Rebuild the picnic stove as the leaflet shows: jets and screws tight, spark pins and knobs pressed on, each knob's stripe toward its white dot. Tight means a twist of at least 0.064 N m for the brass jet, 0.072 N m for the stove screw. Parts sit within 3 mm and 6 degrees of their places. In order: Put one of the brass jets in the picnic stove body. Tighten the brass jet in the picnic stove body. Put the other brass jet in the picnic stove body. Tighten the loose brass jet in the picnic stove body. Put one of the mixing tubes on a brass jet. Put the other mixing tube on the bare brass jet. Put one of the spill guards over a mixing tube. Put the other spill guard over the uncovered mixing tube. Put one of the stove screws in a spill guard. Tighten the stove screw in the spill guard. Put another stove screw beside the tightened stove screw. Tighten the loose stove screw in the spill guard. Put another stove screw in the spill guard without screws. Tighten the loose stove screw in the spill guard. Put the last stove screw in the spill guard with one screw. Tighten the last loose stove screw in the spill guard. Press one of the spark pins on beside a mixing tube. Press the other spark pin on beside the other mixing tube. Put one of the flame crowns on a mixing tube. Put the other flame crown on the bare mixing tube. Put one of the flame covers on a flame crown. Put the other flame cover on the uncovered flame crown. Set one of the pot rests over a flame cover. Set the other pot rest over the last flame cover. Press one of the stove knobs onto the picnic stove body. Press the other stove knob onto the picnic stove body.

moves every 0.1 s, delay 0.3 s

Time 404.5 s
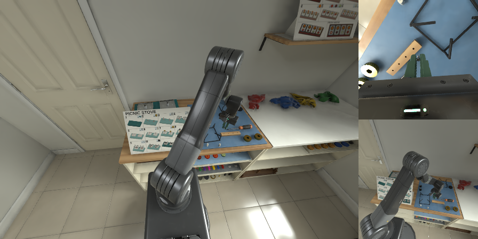C547 R587674390500600501418500557007e542547349 E494546

R457494534500481500500
R457494534500482500500
R458495534500482500500
R458495534500482500500
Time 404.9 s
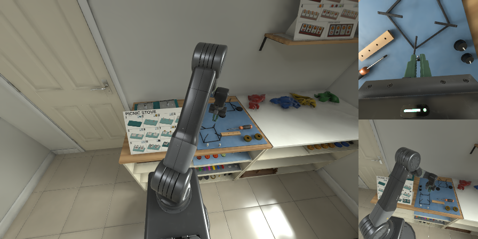C547 R570670404501600500406501533007e531545352 E494546

R458495535501482501500
R458494534501481501500
R458494534500481500500
R456495533500482500500
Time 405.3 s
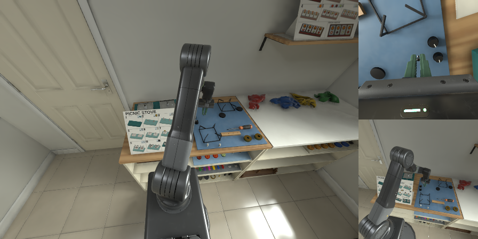C547 R552668419501600500400501507007e520547358 E494546

R455495531500482500500
R454495527500481500500
R453495525501481500500
R451496521501481500500
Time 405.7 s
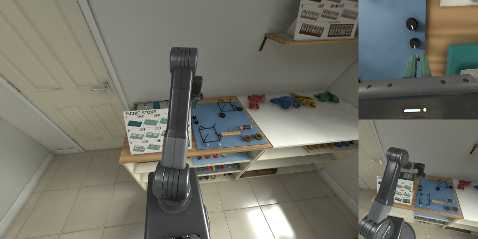C547 R536666432501600500401501483007e510550364 E494546

R450497518500481500500
R449498514500482500500
R448499510500482501500
R447499506500481501500
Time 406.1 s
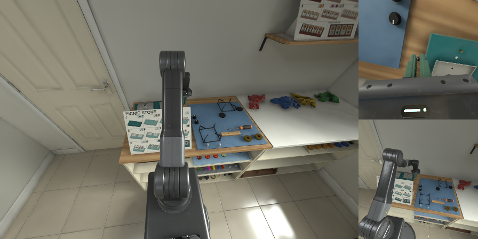C547 R516665443501600500410501456007e500554368 E494546

R446498504500481500500
R445499502500482500500
R445499501500482500500
R445500500500482501500
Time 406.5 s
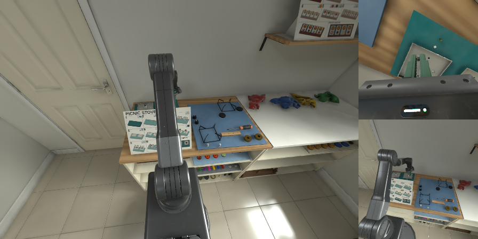C547 R491664449501600500428500430007e488557369 E494546

R445500500500482501500
R446500500500481500500
R446499500500481500500
R446499500500482501500
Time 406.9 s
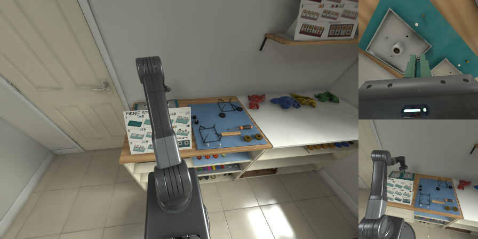C547 R470664449501600500447500416007e476560369 E494546

R446500500500482501500
R446501500500482500500
R448505500500482500500
R457516500501485501500
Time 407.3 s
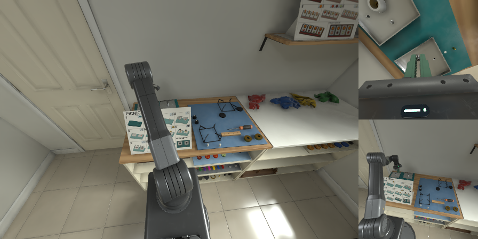C547 R444665450501600500475500403007e464565368 E494546

R468527500501489501500
R483527500
R495521500500498500500
R501510499
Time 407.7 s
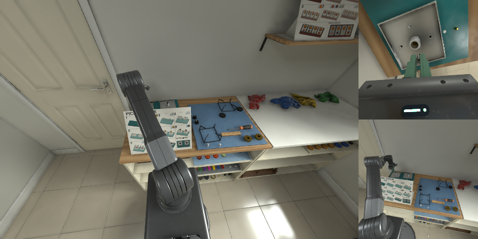C547 R424669450501600500499500400007e453575368 E494546

hold
R501499499
hold
hold
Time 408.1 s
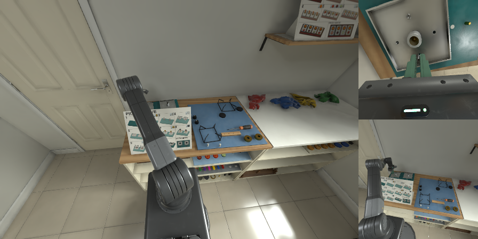C547 R420677450501600500502500400007e449582369 E494546

hold
R502499499
R503499499
R503499499
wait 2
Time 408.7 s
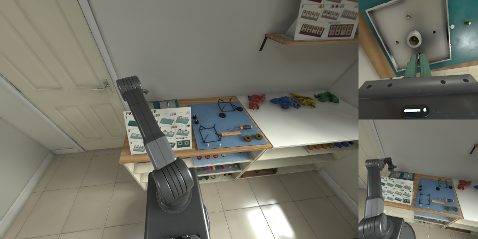C547 R421677450501600500502500400007e449582370 E494546

hold
R501499499500500503500
R501500498500500506500
R501501497500500508500
R501502497500500509500
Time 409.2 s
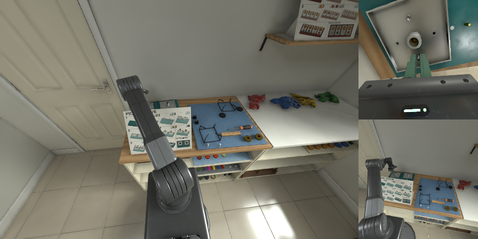C547 R421677450501600500502500400007e450582370 E494546

R500502498500500506500
R501503499
R500504499
R501505499
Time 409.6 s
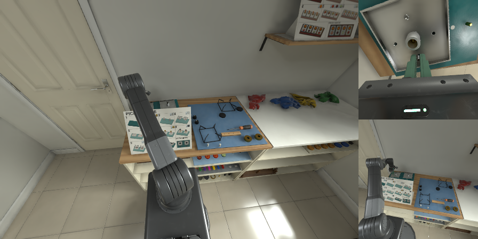C547 R421678449491600500502500400007e453579370 E494546

R501505499
R501504500
R501502500
hold
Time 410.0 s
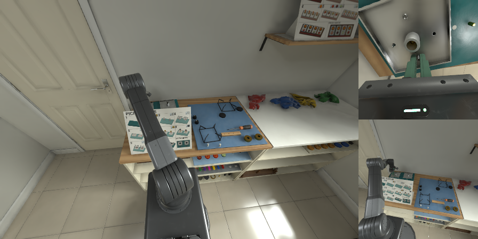C547 R421680449489599500502500400007e453579370 E494546

hold
R501499499
hold
hold
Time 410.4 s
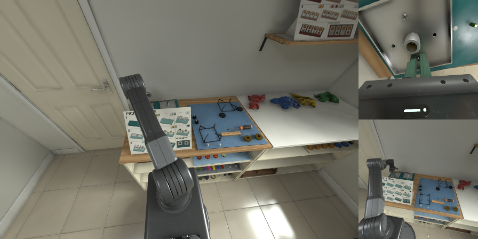C547 R421681449489599500502500400007e452580371 E494546

hold
R501499500500500500514
R501499500500500500510
hold
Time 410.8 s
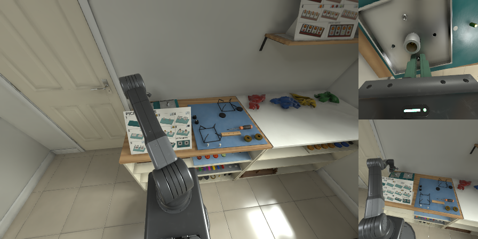C547 R421681449489599500502500400007e453580371 E494546

hold
R501499499
hold
hold
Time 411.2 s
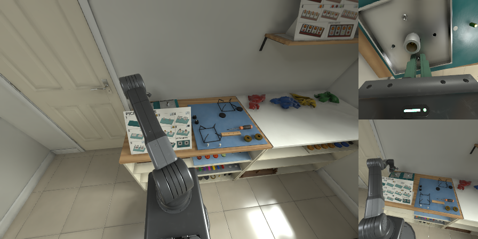C547 R421681449489599500502500400008e453580371 E494546

hold
hold
hold
R501499499500500499500
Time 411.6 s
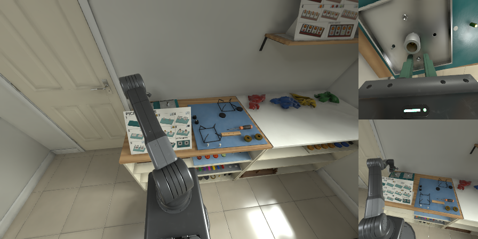C547 R421681449489599500502500400021e453580371 E494546

R500498499501500494500
R498497499501496489500
R498498499501478492500
R500500499501460497500
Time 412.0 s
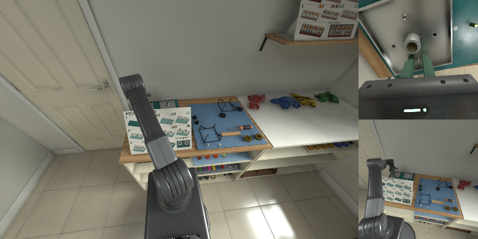C547 R421681449489599500502500400017e452580371 E494546

R502500499500452500500
R501499499500450500500
R501499499500450500500
R501499499501451500500
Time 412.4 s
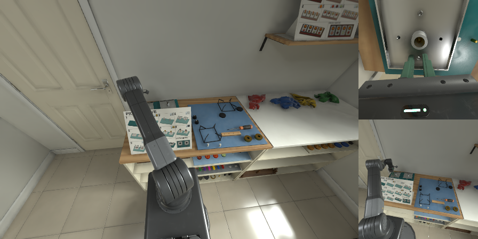C547 R420681449500600500541500409017e449583370 E494546

R501499499501451500500
R501499499500450500500
R501499499500450500500
R501499500500455500483
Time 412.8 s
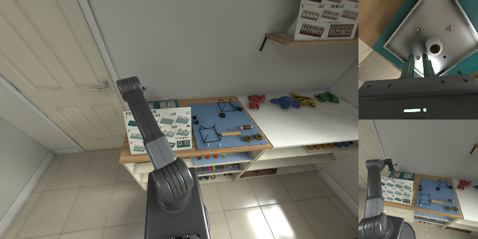C547 R420681449500600500587500451017e449583370 E494546

R501498500500473500500
R501499499
hold
hold
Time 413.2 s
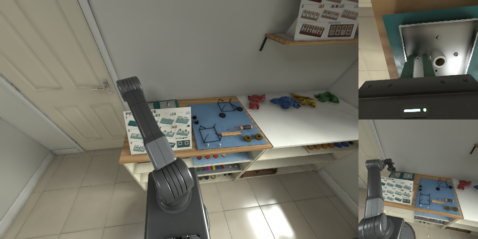C547 R420681449500600500597500525017e449583370 E494546

hold
R501499499500505500500
R501499499500527500500
R501499499500549500500
R501499499500558500500
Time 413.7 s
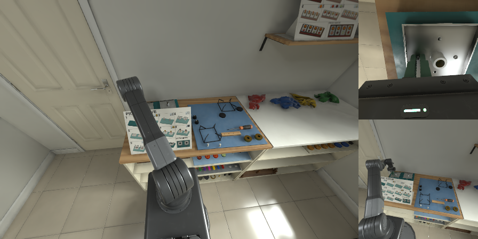C547 R420681449500600500596500528007e449583370 E494546

R501499499500560500500
R501499499500560500500
R501499499500560500500
R501499499500560500500
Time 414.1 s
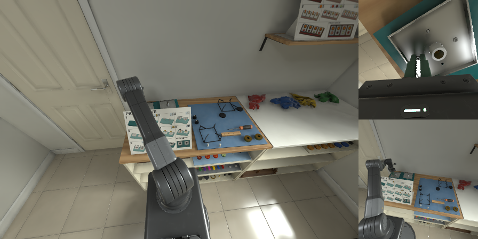C547 R420681449500600500595500469007e449583370 E494546

R501499499500560501500
R501499499500561501500
R501499499500561500500
R501499499500560500500
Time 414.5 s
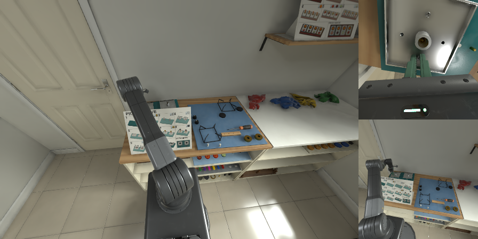C547 R420681449500600500536500407007e449583370 E494546

R501499499500560500500
R501499500500560500500
R501499500500560501500
R501499500500560501500
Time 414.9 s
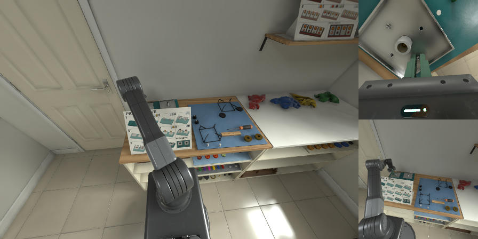C547 R420681449500600500460500408007e449583370 E494546

R501499500500560501500
R501499500500561500500
R501499500500561500500
R501499500500560500500
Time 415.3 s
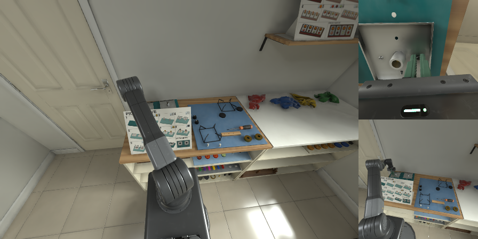C547 R420681449500600500404500473007e449583370 E494546

R501499500500560500500
R501499499501560500500
R502499499501560500500
R502499499500560501500
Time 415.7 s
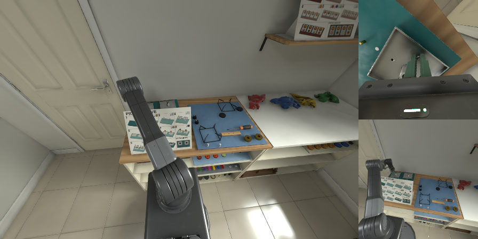C547 R420681449500600500426500567007e449583370 E494546

R502499499500560501500
R502499499500561500500
R502499499500555500500
R501499499500533500500
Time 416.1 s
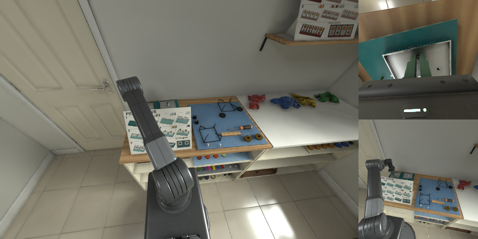C547 R420681449500600500505500600007e449583370 E494546

hold
R501499499500502500500
hold
hold
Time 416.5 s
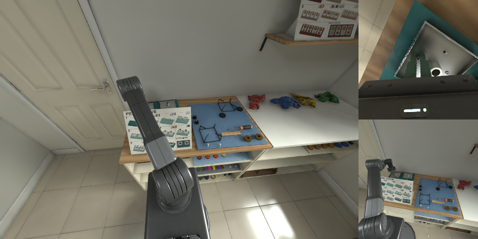C547 R420681449499600500570500571007e449583370 E494546

R502499499500500500515
R502499499500500500510
hold
hold
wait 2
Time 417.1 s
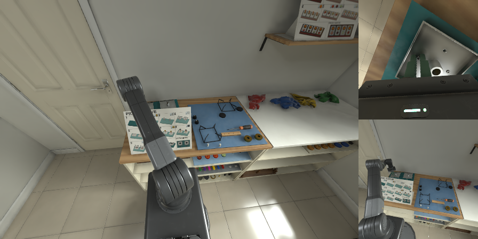C547 R420681449499600500571500570007e449583370 E494546

R500499499500494500500
R500499499500473500500
R501499499500452500500
R501499500500442500500
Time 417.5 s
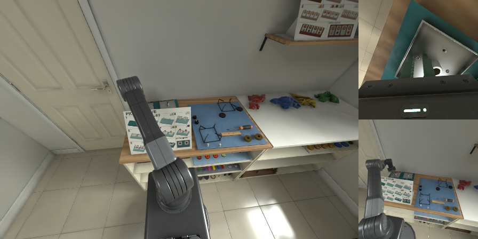C547 R420681449499600500571500570017e449583370 E494546

R501499500501440500500
R501499499501440500500
R501498499500440500500
R501498499500440500500
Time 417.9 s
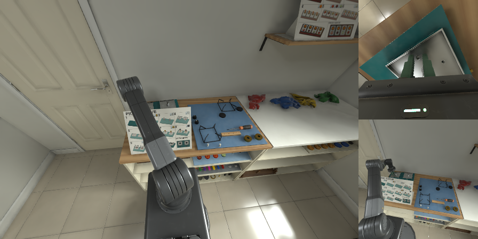C547 R420681449500600500531500595017e449583370 E494546

R501499499500440500500
R501499499501440500500
R501499499501440500500
R501499499500440500500
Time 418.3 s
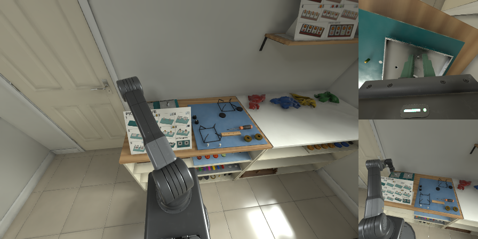C547 R420681449500600500446500584017e449583370 E494546

R501499499500440500500
R501499499500441500500
R501498499501441500500
R501499499501440500500
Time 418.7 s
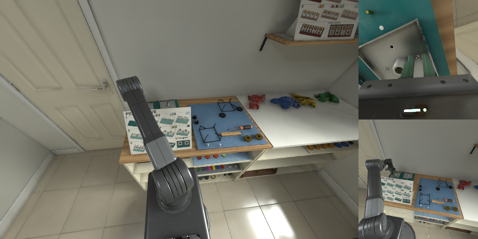C547 R420681449500600500400500500017e449583370 E494546

R501499499500440499500
R501499499500440499500
R501499499500440500500
R501499499501440500500
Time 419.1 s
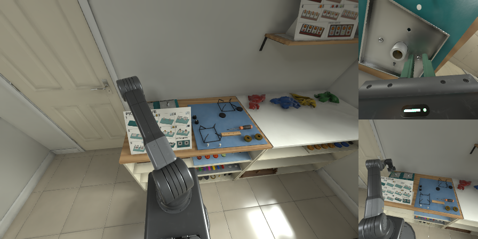C547 R420681449499600500436500423017e449583370 E494546

R501499500501440500500
R501499499500440500500
R501499499500440500500
R501499499500440500500
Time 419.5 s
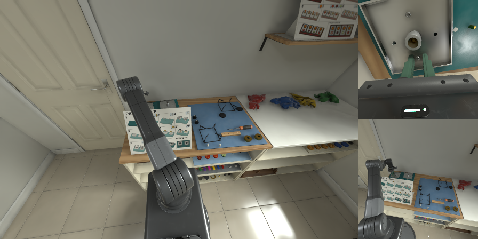C547 R420681449500600500509500400017e449583370 E494546

R501498499500446500482
R501499499500468500500
R501499500501489501500
hold
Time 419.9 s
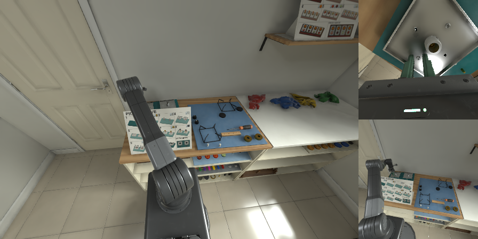C547 R420681449500600500583500444017e449583370 E494546

R501498499500500500500
hold
R501498499500506500500
R501498499500527500500
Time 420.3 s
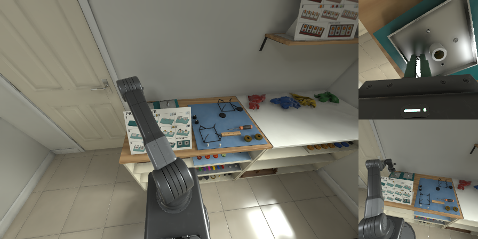C547 R420681449500600500598501480007e449583370 E494546

R501498499500548500500
R501498499500558500500
R501498499500559500500
R501498499500560500500
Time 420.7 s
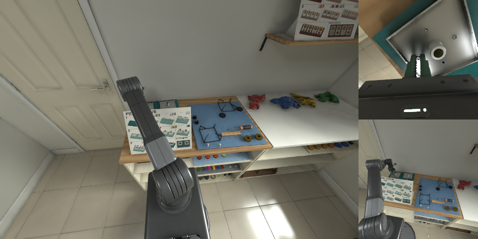C547 R420681449500600500593500464007e449583370 E494546

R501498499500560501500
R501498499500560501500
R501498499500560500500
R501498499500560500500
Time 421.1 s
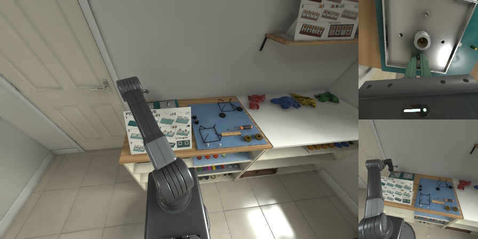C547 R420681449500600500533500406007e449583370 E494546

R501498499500560500500
R501498499500560501500
R501498499500559501500
R501498500500559501500
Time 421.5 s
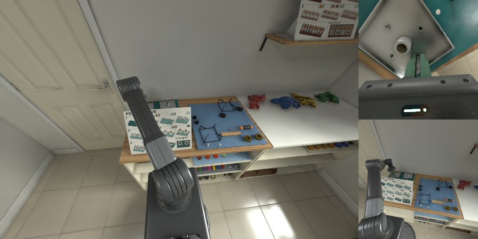C547 R420681449500600500448500415007e449583370 E494546

R501498500499560500500
R501498500500560500500
R501498499500560501500
R501498499501560501500
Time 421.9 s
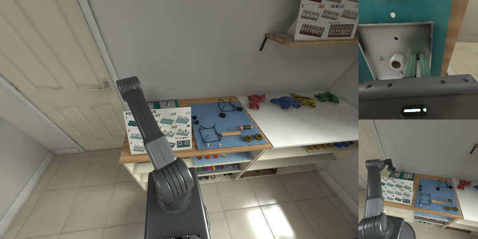C547 R420681449500600500401500485007e449583370 E494546

R501498499500560500500
R501498499500560500500
R502498499500560500500
R502498499500560500500
